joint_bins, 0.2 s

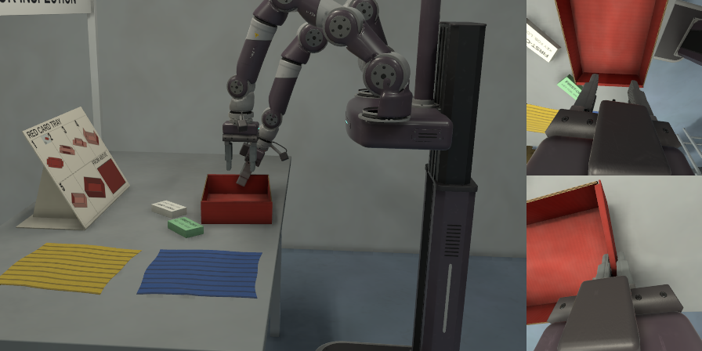R joints -10 22 84 56 6 -6 -4, 471 -120 46, 41 5 -91, 12 -99 0, 14. L joints -13 45 4 109 1 21 -78, 441 106 153, 0 -1 -100, -100 0 0, 56. Torso joints 782. Base. Camera 192 1777 580, 11 -96 -26, -99 -11 1

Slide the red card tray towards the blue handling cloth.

127 130 125 130 136 128 121 31 130 128 128 128 130 128 125 151 128 128 127 128
